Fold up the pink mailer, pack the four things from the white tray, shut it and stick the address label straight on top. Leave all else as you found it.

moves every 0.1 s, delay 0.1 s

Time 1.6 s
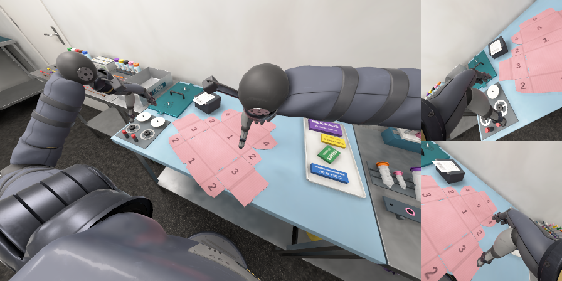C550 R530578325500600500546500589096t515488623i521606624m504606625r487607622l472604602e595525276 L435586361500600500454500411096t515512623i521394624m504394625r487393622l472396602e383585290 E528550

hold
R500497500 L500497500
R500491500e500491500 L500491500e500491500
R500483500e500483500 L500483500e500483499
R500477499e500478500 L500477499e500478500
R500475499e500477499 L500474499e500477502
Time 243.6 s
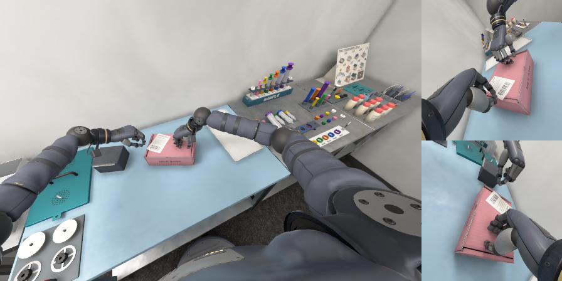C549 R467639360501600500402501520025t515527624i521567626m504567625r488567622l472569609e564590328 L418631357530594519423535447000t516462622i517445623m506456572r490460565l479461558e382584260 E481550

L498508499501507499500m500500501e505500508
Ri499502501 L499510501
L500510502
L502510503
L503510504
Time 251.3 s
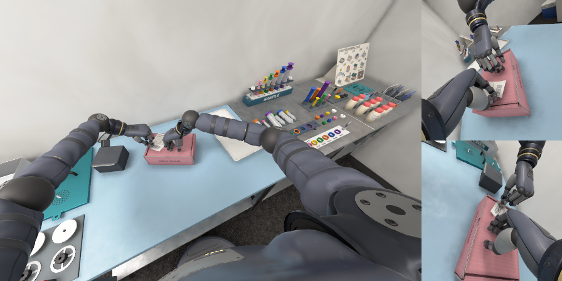C550 R456639355501600500402501520024t516527625i521566625m504566625r488567622l472569609e555590328 L427636361520598506407521469000t513460624i518452625m507455563r490459557l478459551e397580277 E481550

L501492506
L500492505
Ri500506502 L500493504
hold
Ri500507502m499505503 Lt511476489
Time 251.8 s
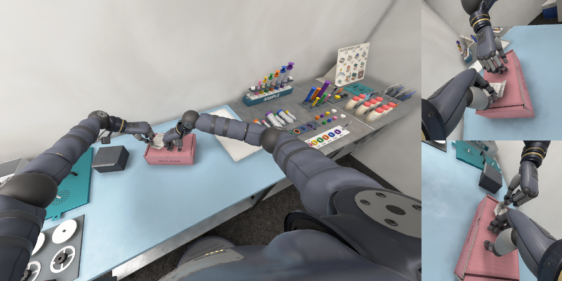C550 R456639355501600500402501520025t515526624i521566625m504566625r488567622l472569609e555590328 L428634363520598506407521469000t513460624i518452625m507455563r490457556l478458551e398579279 E481550

hold
Ri500507501 Lt511474487i503519490
R502513498 Lt512471485i504522488
R502515498 Lt512470485i504523488
R503516498m500506502
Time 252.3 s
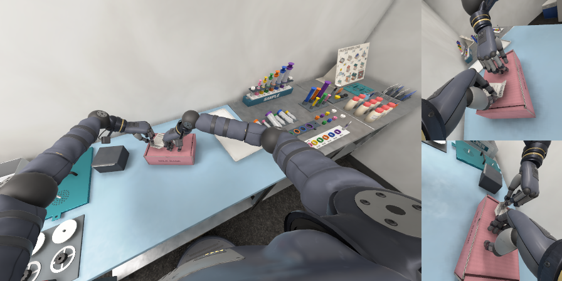C550 R456639355501600500402501520024t515526624i521566625m504566625r488567622l472569609e556590328 L428633363520598506407521469000t513460624i518452625m507455563r490457556l478458551e398579279 E481550

R503518498i501508502 Li505522488
R504519498i501509502
Rt500501501m500507503 L499496501
R503520498
Ri501509502m501508503 Lt514470484i505521489
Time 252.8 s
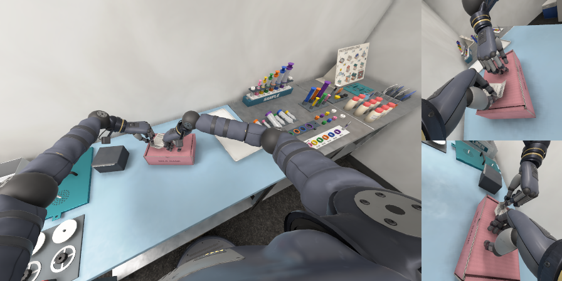C550 R456639355500600500402500520024t515527624i521566625m504566625r488567622l472569609e555590328 L428633363520598506407521469000t513460624i517452624m507455563r490457556l478458551e398579279 E481550

hold
Ri500510501
Rm500508503 L499496502
Ri500510502 L499496504
Rt500499500 L500495506
L501496507
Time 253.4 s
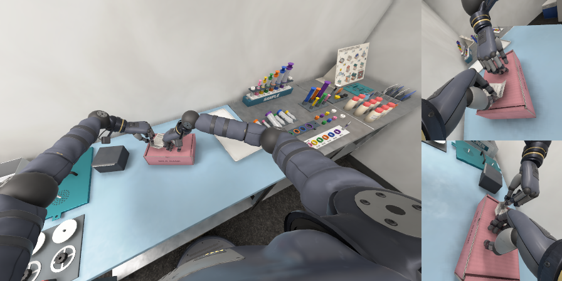C549 R456639355501600500402501520024t515527624i521567625m504566625r488567622l472569609e555590328 L428633363520598506407521469000t513460624i517452624m507455563r490457556l478458551e398579280 E481550

L501496508
L501497508
Rm500508504 L501498509
R503520498 L501499509t514469484i504520490
Rm500508504 L500505507
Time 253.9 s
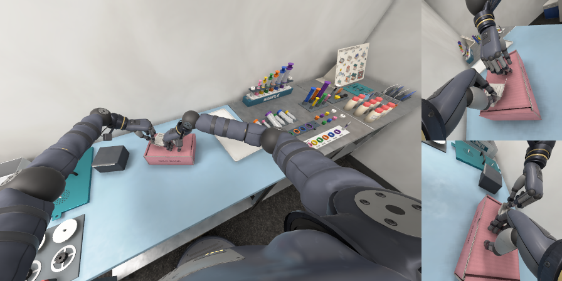C549 R456639356500600501402500520025t515527624i521567625m504567625r488567622l472569609e555590329 L428631367521598507407522469000t514460623i517452625m507455563r490457556l478458551e402578283 E481550

Ri501508502 L500507507
L500508506i504522489
Rt501499501 L500507503
hold
Rm500509503
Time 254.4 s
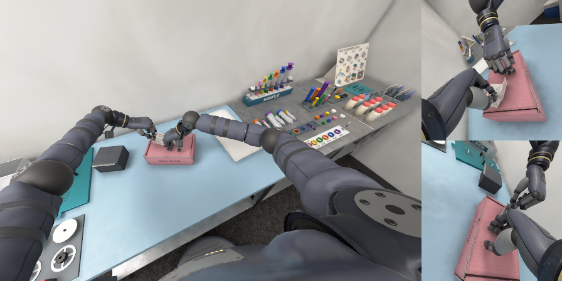C549 R456639356500600501402499520024t515527624i521567626m504566625r488567622l472569609e555591329 L429631369520598507407521469000t515460624i518451625m507455563r490457556l478458551e405576286 E481550

L499507502499499500500
L498505503499493501500e485501490
Rt501498500 L498502503498485503500
Ri501508501 L498500502498481503500
Rm499508503 L498499503498480502500
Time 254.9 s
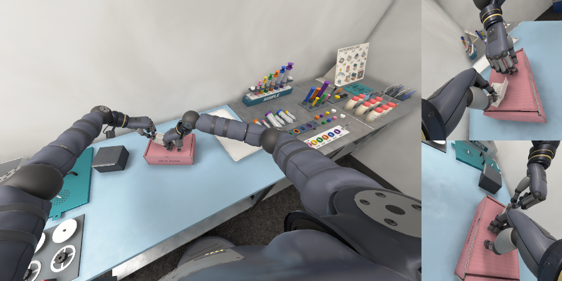C549 R456639356500600501402500520024t515528625i521567626m504567625r488567622l472569609e555590329 L428630369517598508411519459000t515459623i518451625m507455563r490457556l478458551e399576282 E481550

Rt501498500i501508501 L499499504498480502500
Rt501498500m499509503 L499499505498480502500
L499499505498481502500
L499498505498481502500
L499499505498480502500e491483497
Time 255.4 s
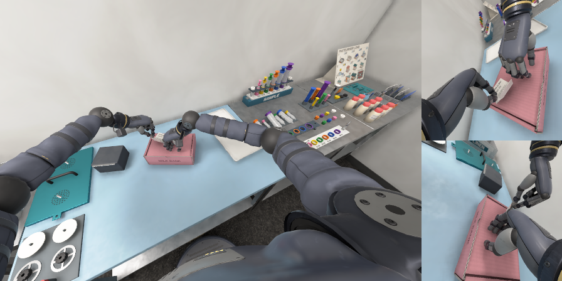C549 R456639356500600501402500520025t515527624i521567625m504567625r488567622l472569609e555590329 L428627370510599510430514430000t514460623i518451625m507455563r490457556l478458551e389573275 E481550

L499500506498480502500e494479501
L499501506497480502500e497483501
L500501506497480501500e500485504
Ri502507502 L500501506497480501500
L500501506496480502500
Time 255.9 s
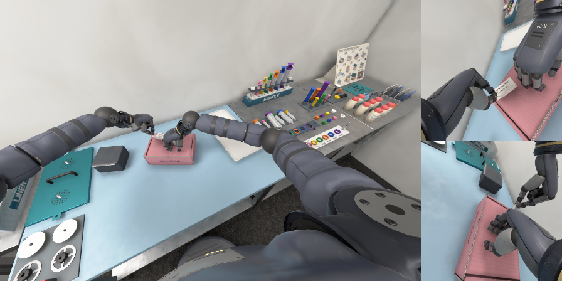C549 R456639356500600501402500520025t515527624i521567625m504567625r488567622l472569609e555591329 L428625372505600508460510409000t513459623i518451625m507455563r490457556l478458551e386565274 E481550

Rt502498501 L501501506496480502500
L502501506497481501500
Rm500510504 L502502504498487501500
hold
Rt501498501 L496503503t513474487i504522489
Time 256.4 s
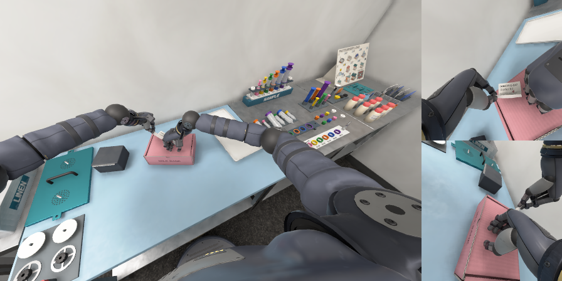C549 R456639356500600501402500520025t515527624i521567625m504567625r488567622l472569609e555590329 L429624374502600505490505401000t515459623i517450625m507455563r490457556l478458551e389561278 E481550

Rm499509504 Lt509483492i502516493m500500499
Lt507488496i502511496
L498501503
L499499503i500513495
Ri500505501 L500497503
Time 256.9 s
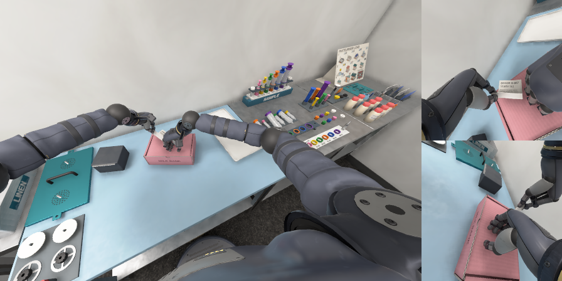C549 R456639356500600501402500520026t515527625i522569626m504567626r488567622l472569609e555590329 L428624374501600504491504400000t516459624i519450626m507455562r490457556l478458551e389560278 E481550

L500496503
Rt501498500i499504501m500509503 L500496504
Ri499503501 L500497504
L500497503
L499497503
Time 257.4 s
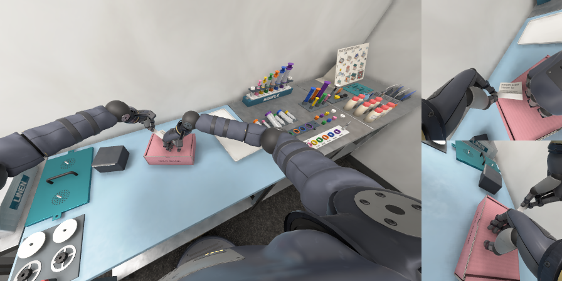C549 R456639356500600501402499520026t515526625i521568626m503567626r488567622l472569609e555591329 L429621374501600504491504400000t516460624i519450625m507455562r490457556l478458551e389559279 E481550

Ri500503500m501508503 L499497504
L500497504
Rm501507503 L501497504
L500499503
Rm500506503
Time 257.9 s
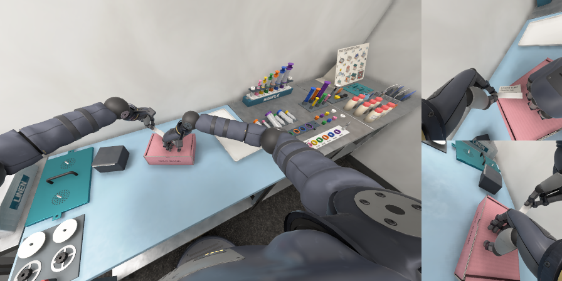C549 R456639356500600501402500520028t515526624i521568625m504569625r488567622l472569609e555591329 L430618375501600504492504400000t516460624i519450625m507455562r490457556l478458551e390558279 E481550

Rt501500500i499502500
Ri499501501m500505504
hold
hold
Rt501501500m501505503 L498503504
Rt501502500i500502500
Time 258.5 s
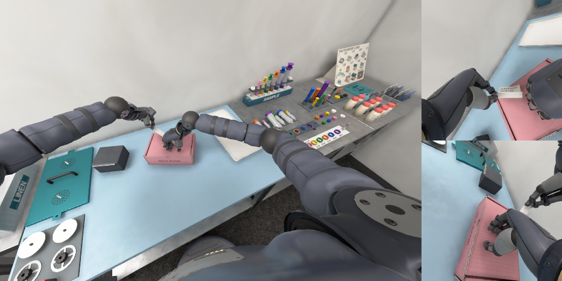C549 R455639356500600501402499520027t515525624i521567626m504568625r488567622l472569609e555591329 L430618375501600504491504400000t516460624i519450625m507455562r490457556l478458551e390558279 E481550

L499503503
Ri500501500
Rt501502500
Rm500504503 Lt506487495i500510496m500500501
R504516499498500497500t500503500 L499500503t505489496i500509496
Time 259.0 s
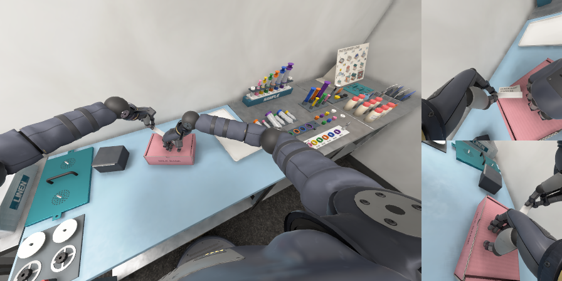C549 R456639356500600501402500520027t515526624i521568625m504568625r488567622l472569609e555590329 L430618375501600504491504400000t516460624i519450625m507455562r490457556l478458551e390558279 E481550

R502509500499500498500 L499496503t505490496i500508497
R501504500499500499500m500503503 L499491503i500506498
R501498500i500499501 L499488501t505490496
R507491503500501499500t500499500i500499500 L502481496502500499500i500505498e494488495
R516482508500502500500 L504475489507502499500t504491497e486487487
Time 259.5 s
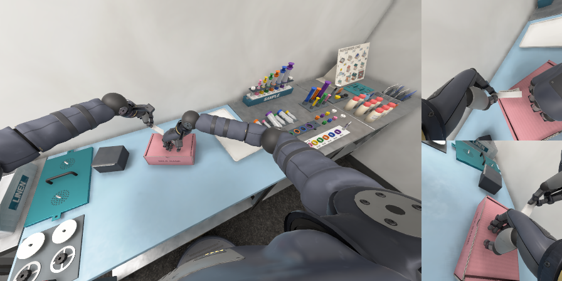C550 R456638355500600501402500520025t515528624i521568626m504568627r488567622l472569609e556590328 L430615375501600504492504400000t515461624i517450625m507455563r490457556l478458551e390556278 E481550

R522479513499505500500m500497498 L506479484514503498500i501505498
R523481518499509499500m500496497 L510493481520505497500
R521483522499511499500 L512501481523506496500t505489496i501505498
R520485523499512499500 L512504481524506495500t505487496i501507498
R520485523499512499500 L512505481524506495500t505486495i501508497
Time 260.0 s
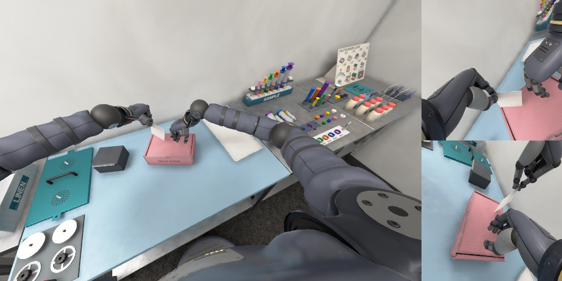C550 R466629363501600500405501531025t515527625i521567626m504567626r488567622l472569609e563586329 L434607368506595531486532406000t515461624i517451625m507455563r490457556l478458551e379559266 E481550

R521484522499511499500 L512504481524506496500t505484494i501510496
R516489516499508499500 L509503486518505497500t505484494i502514494
Li503515494
L500502500t505487495i502512495
R500501501 Lt505492498i501506498
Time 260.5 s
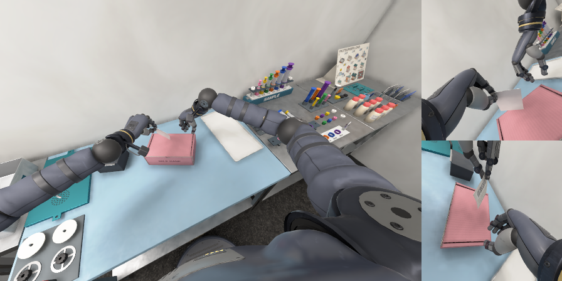C550 R475622372502600498411503546025t515527625i521567626m504567625r488567622l472569609e568582330 L439608361515579560481561423000t515459623i517450625m507455563r490457556l478458551e376579252 E481550

Lt504494498
Ll500500501
R500500499 Lr500500501
R499500499 L501499498
R499500499 L501498497
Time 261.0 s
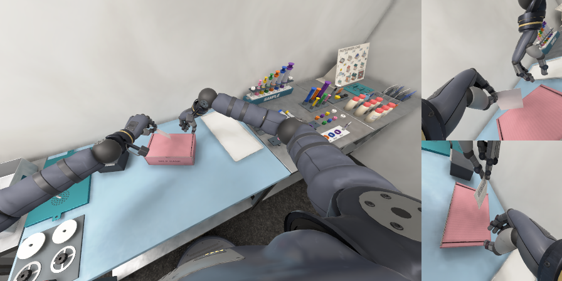C550 R475623372503600498411503546025t515527625i521567626m504567625r488567622l472569609e568582330 L439608361515579560481562423000t515460624i517449625m507455563r490457556l478458551e376579252 E481550

hold
hold
hold
L501505501504497494500
L501510502508494488500
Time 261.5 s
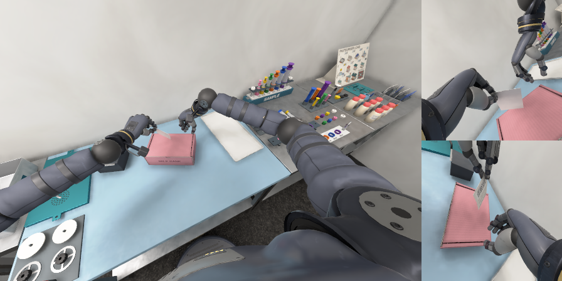C550 R474622371503600498411503546025t515527625i521567626m504567625r488567622l472569609e568582330 L439607361516578560482562424000t515460624i517449625m507455563r490457557l478458551e376579251 E481550

L501513501509494485500t504492498
L500512501509494485500t504490497i501509497r500500499e522548482
Re501497501 L501512502509493485500t504489496i502511496e528549482
L501511503509493485500t504487495i502513495
L501512503509493485500t505486494i503514494
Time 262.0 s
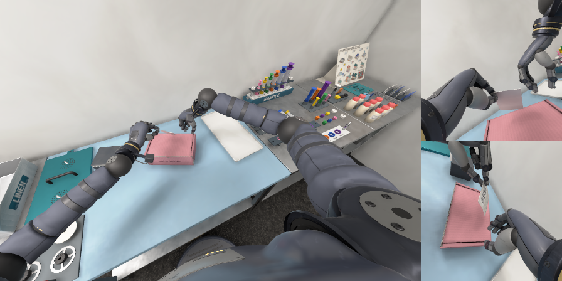C550 R475622371503600498411503546025t515527625i521567626m504567625r488567622l472569609e568581330 L441613362527562574509575434000t515460624i517449625m507455563r490457556l478458551e386602243 E481550

L501512501509493487500t505484494i503515494
L500508500505495492500i502516493l501500499
L499503500502498497500t502485494i498517492
Lt502488496i496515493
Lt504493498i497509496
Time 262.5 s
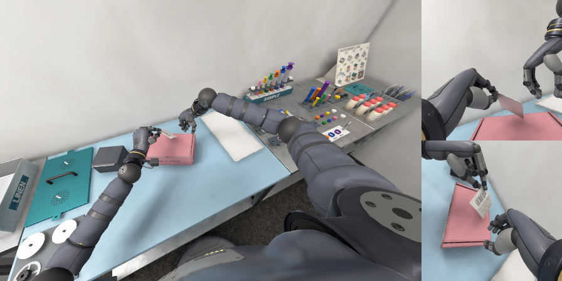C550 R474622371502600498411503546025t515527625i521567626m504567625r488567622l472569609e568581330 L440616363530549582526578443000t516458623i521450625m507455563r490457556l478458551e404621236 E481550

Lt504495498i498507497
Lt505494498i500506498l500500501
L501499500
L501499500
hold
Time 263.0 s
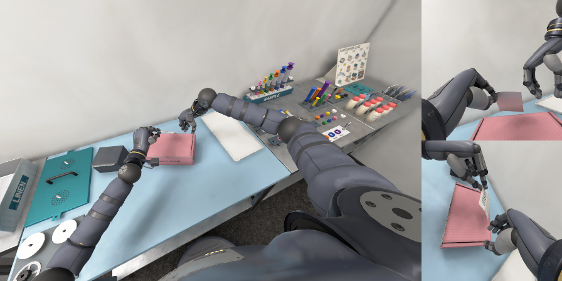C550 R474622371502600498411503546025t515527625i521567626m504567625r488567622l472569609e568581330 L441616363530549582526578443000t515460624i517449625m507455563r490457556l478458551e405621236 E481550

hold
L501504499500496498500
L502509499500493495500
L504511498500491493500t504492497e530517494
L503510498500491494500t504493498e528514494
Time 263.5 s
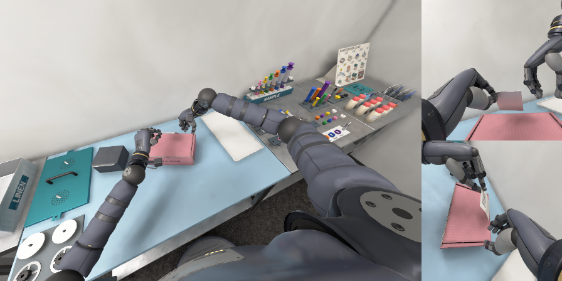C550 R475622371503600498411503546025t515527625i521567626m504567625r488567622l472569609e568581330 L441618363527548583532577445000t515460624i517449625m507455563r490457556l478458551e410624235 E481550

L501506499m500500501e519509496
L500502500500498499500e508503499
hold
hold
hold
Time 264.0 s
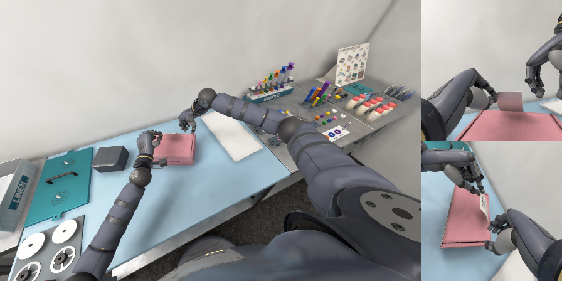C550 R475622371503600498411503546025t515527625i521567626m504567625r488567622l472569609e568581330 L441620363523547585541575448000t515460624i517449625m507455564r490457556l478458551e418628233 E481550

hold
Le494497501
Le483492504
Le475488507
Le472485509
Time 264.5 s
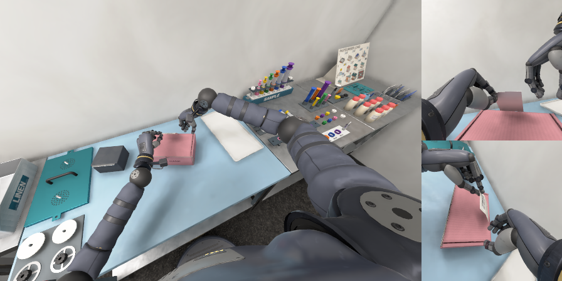C550 R474622371502600498411503546025t515527625i521567626m504567625r488567622l472569609e568581330 L441620363523547585541575448000t515460624i517449625m507455564r490457556l478458551e414626234 E481550

Le472482511
Le473480512
Le480484509
hold
hold
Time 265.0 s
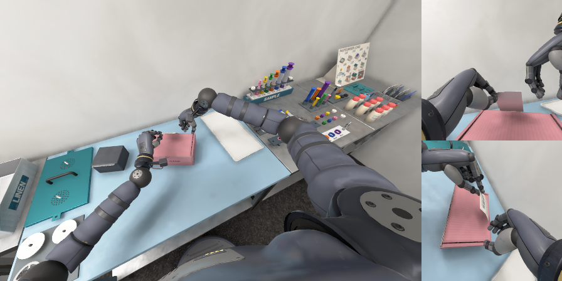C550 R474622371503600498411503546025t515527625i521567626m504567625r488567622l472569609e568581330 L441620363523547585541575448000t515460624i517449625m507455564r490457556l478458551e401617239 E481550

hold
L500501500
L500503500
L500504500
L500504499
L500505497500501501500
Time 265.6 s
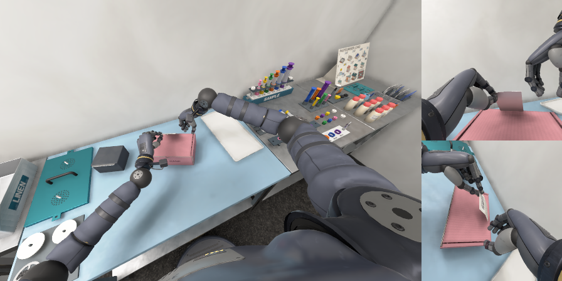C550 R475622371503600498411503546025t515527625i521567626m504567625r488567622l472569609e568581330 L441622363523547585541575448000t515460624i517449625m507455564r490457556l478458551e401618239 E481550

L500507494500502501500
L499508493500502502500
L500508493500502502500
L500508494500502502500
L500509494500502501500
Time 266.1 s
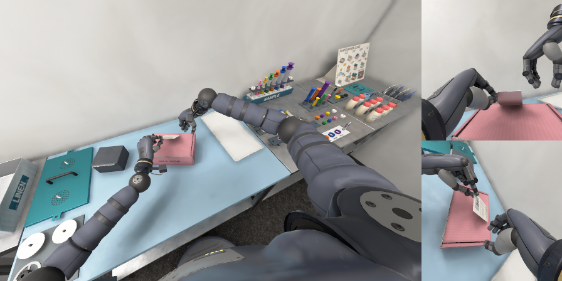C550 R475622371503600498411503546025t515527625i521567626m504567625r488567622l472569609e568581330 L442625360524548584537576446000t515460624i517449625m507455564r490457556l478458551e401618236 E481550

L500509495500503501500
L500509496500503502500
L499510496500502502500e497499498
L500510496500502502500
L500510497500502502500
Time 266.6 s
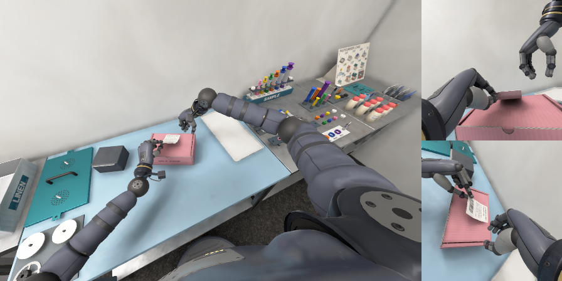C550 R474622371503600498411503546025t515527625i521567626m504567625r488567622l472569609e568581330 L441631357526548583532577445000t515460624i517449625m507455564r490457556l478458551e400618233 E481550

L500510498500502502500
L500510499500502502500
L500509499500502501500
L500506499
L500502500500501500500
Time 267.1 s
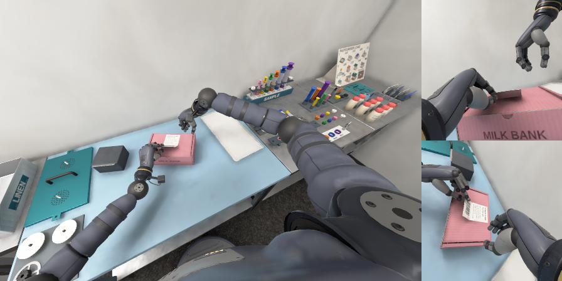C550 R474622371503600498411503546025t515527625i521567626m504567625r488567622l472569609e568581330 L441636356528549582528578444000t515460624i517449625m507455564r490457556l478458551e400618233 E481550

hold
hold
hold
hold
hold
hold
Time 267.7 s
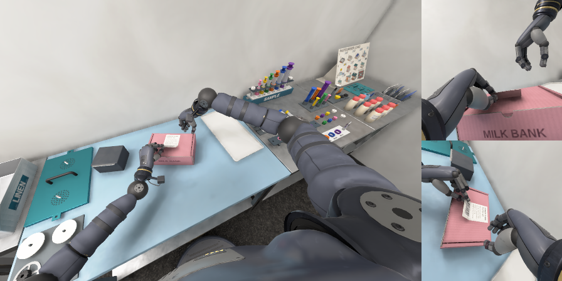C550 R475622371503600498411503546025t515527625i521567626m504567625r488567622l472569609e568581330 L441636356528549582527578444000t515460624i517449625m507455564r490457556l478458551e400618233 E481550

hold
R480511504501501500500
R461521508
R454525509501501500500 L499501501
R459522508
R467519504501501500500
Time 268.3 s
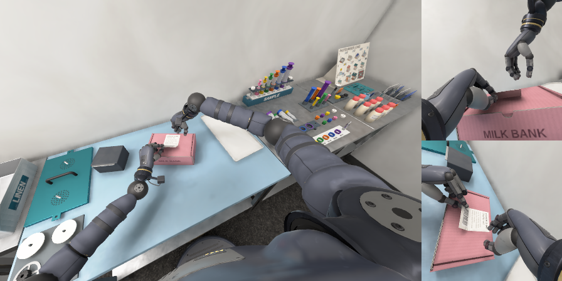C550 R462629374503600499412503547025t515527625i521567626m504567625r488567622l472569609e555584331 L441636357528549582527578444000t515460624i517449625m507455564r490457556l478458551e400618233 E481550

R476516501
R486513499
R493511500
R498509500
R500509500
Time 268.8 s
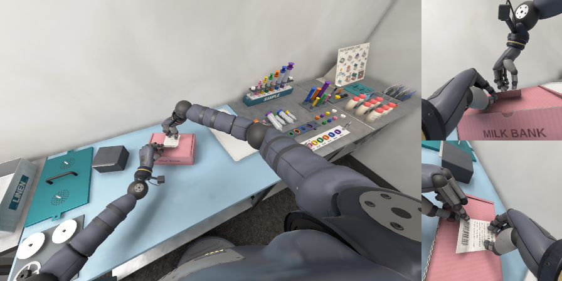C550 R451637375503600499412503548024t515527625i521566625m504567625r488567622l472569609e542586329 L441636357528549582527578444000t515460624i517449625m507455564r490457556l478458551e400618233 E481550

R502509500
R502508500
R502502499499500499500i500503501
R502496498i500504501
R501494490
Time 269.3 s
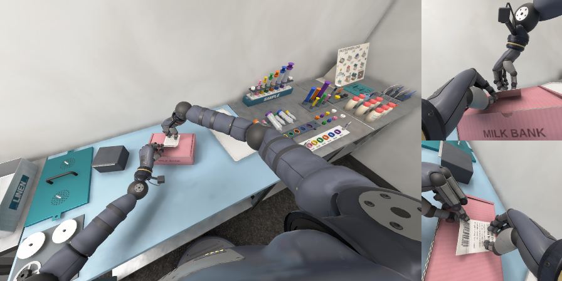C550 R450638375502600500412502548024t515527625i521566625m504567625r488567622l472569609e542587329 L441636357528549582527578444000t515460624i517449625m507455564r490457556l478458551e400618233 E481550

R500495481i500501500e509499501
R500499477i500499500
R500502481
R500506489
R500507497
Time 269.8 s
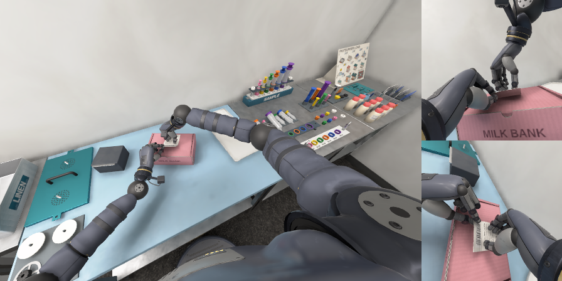C550 R450637367502600499412502548025t515527625i521567626m504567625r488567622l472569609e546588329 L441636357528549582527578444000t515460624i517449625m507455564r490457556l478458551e400618233 E481550

R500508500
R501510499 Li501506498
R501509499i500501500 Lt504490496i501507497m500500499
Lt505488496i502509497
Lt505487495i502511496
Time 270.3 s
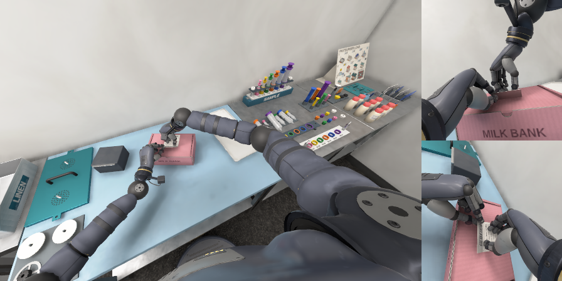C550 R450638366501600500412501548024t515527624i521565625m504566625r488567622l472569609e546589329 L441636357528549582527578444000t515461624i517449625m507455564r490457556l478458551e400618233 E481550

Ri501503501 Lt504486495i502513495
Rm500502501 L500500500t505484494i502515494
hold
Rt499500500i500504501 Li503514494
Rm500502502
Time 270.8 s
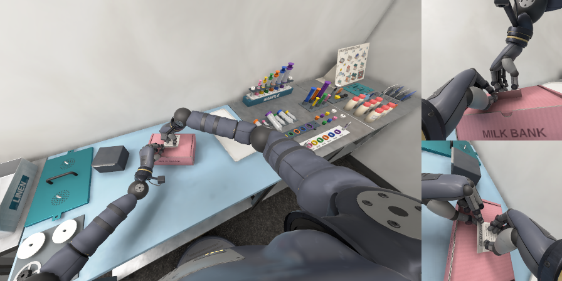C550 R450638366501600500412501548024t515527624i521565625m504566625r488567622l472569609e546589329 L441637357528549582527578444000t515460624i517450625m507455563r490457556l478458551e400618233 E481550

R502509499m500503502 Lt504487495i500512495
R502510499i501505502 L500500500t501495498i495505498
R502511499 Lt500502500i495498500
L498499500t502504500i500497500
R501512499i501505501 L498498500t502504500i500495501
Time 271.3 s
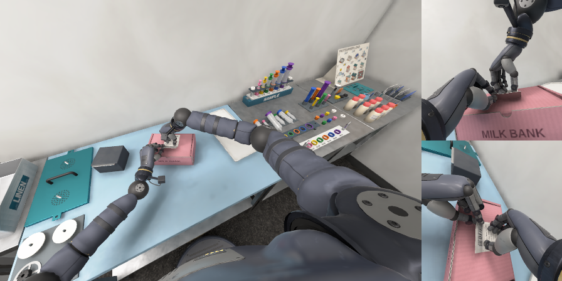C550 R450638366501600500412500548024t515527624i521565625m504566625r488567622l472569609e546589329 L441636357528549582527578444000t513460624i518450625m507455563r490457556l478458551e400618234 E481550

L498498500t502503500i500492502
Ri501506501m499504502 L498498499t501506500i498484501m500501504r500502503l501502502
L497499498t501506500i497486500m500501506r500503504l500501503
Rt501500500i500507501 L495500496i498492499m500500506r500502506l501502505
Rt501500500 L494500494t501502499i499498499m500499504l500500504
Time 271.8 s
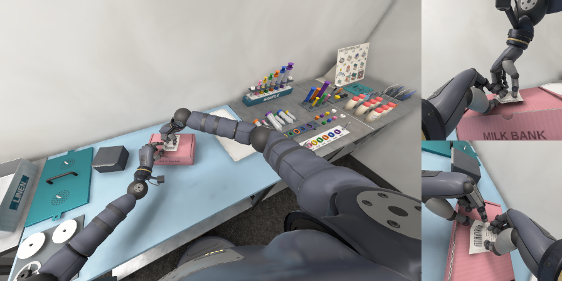C550 R449638366500600500412500548024t514527624i521566625m504566625r488567622l472569609e546589329 L441635357528549582527578444008t515471625i517440626m507456566r490459559l478460553e399618233 E481550

L494500493i499501500m500499503
Rm500505502 Lr500500502l500500502
L497500497t500498499m500500502r500500502
Lr500500502
Rm500506503 Lt500497500m499500502r500500502l501500501
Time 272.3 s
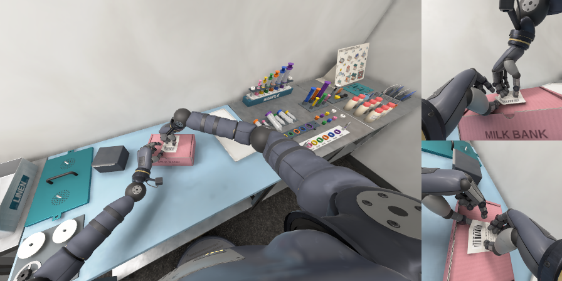C550 R449638366500600500412500547024t516527624i521567625m504566625r488567622l472569609e546589329 L440635355528549583527578444012t516474624i515438626m507455571r490460564l478460558e398618231 E481550

Lt500497500r500500502l501500501
R503513503i499505502 L498501499t500497500m500501501
R503514503t499499500m500507503 L498501499m500501501l500501501
R503515502 L498500498
Rt499500500 L498500497t499498500
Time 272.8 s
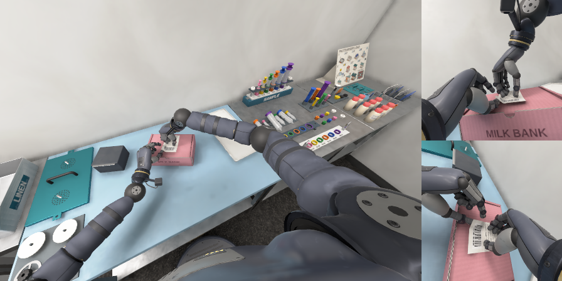C549 R449638366500600500412500547024t515527624i521567625m504565625r488567622l472569609e546589329 L439635354528549583527578444009t516471624i515438626m506456573r490460566l479461559e398618231 E481550

L497500496
Rm500508502 L497501496
L498502498t500498500
L499502499
L499502499
